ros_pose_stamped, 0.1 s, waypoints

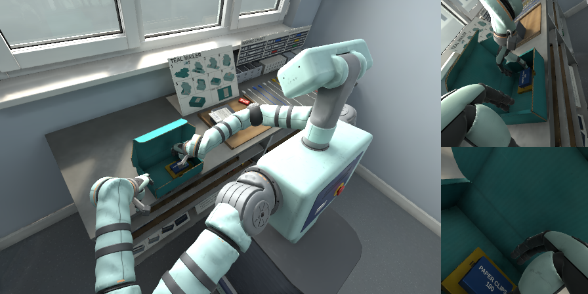R 450 166 792, 3 0 -100, 100 4 3, 58, tips 13 4 105, 18 74 105, 3 74 105. L 334 371 877, 0 0 -100, -64 77 0, 81, tips 13 11 103, 18 -89 104, 3 -89 105. Base. Camera -29 469 1537, 44 -50 -75, -63 -76 14
right_pose: {position: {x: 0.4504, y: 0.1663, z: 0.7919}, orientation: {x: 0.693, y: 0.720, z: 0.012, w: 0.012}}
right_gripper: {position: 0.0578}
right_thumb: {thumb_x: 0.0127, thumb_y: 0.0037, thumb_z: 0.1046}
right_index: {index_x: 0.0175, index_y: 0.0744, index_z: 0.1053}
right_middle: {middle_x: 0.0034, middle_y: 0.0740, middle_z: 0.1050}
left_pose: {position: {x: 0.3335, y: 0.3715, z: 0.8766}, orientation: {x: 0.340, y: -0.940, z: 0.001, w: 0.000}}
left_gripper: {position: 0.0806}
left_thumb: {thumb_x: 0.0132, thumb_y: 0.0108, thumb_z: 0.1031}
left_index: {index_x: 0.0175, index_y: -0.0891, index_z: 0.1042}
left_middle: {middle_x: 0.0032, middle_y: -0.0894, middle_z: 0.1048}
base: {forward: 0.0000, left: 0.0000, turn_left: 0.000}

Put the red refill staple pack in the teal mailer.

right_pose: {position: {x: 0.4316, y: 0.1586, z: 0.8165}, orientation: {x: 0.693, y: 0.719, z: 0.041, w: 0.039}}
right_gripper: {position: 0.0581}
right_thumb: {thumb_x: 0.0127, thumb_y: 0.0038, thumb_z: 0.1046}
right_index: {index_x: 0.0175, index_y: 0.0738, index_z: 0.1053}
right_middle: {middle_x: 0.0034, middle_y: 0.0737, middle_z: 0.1050}
left_pose: {position: {x: 0.3334, y: 0.3716, z: 0.8765}, orientation: {x: 0.340, y: -0.940, z: 0.001, w: 0.000}}
left_gripper: {position: 0.0799}
left_thumb: {thumb_x: 0.0132, thumb_y: 0.0109, thumb_z: 0.1036}
left_index: {index_x: 0.0174, index_y: -0.0891, index_z: 0.1044}
left_middle: {middle_x: 0.0034, middle_y: -0.0896, middle_z: 0.1057}
base: {forward: 0.0002, left: -0.0006, turn_left: 0.000}
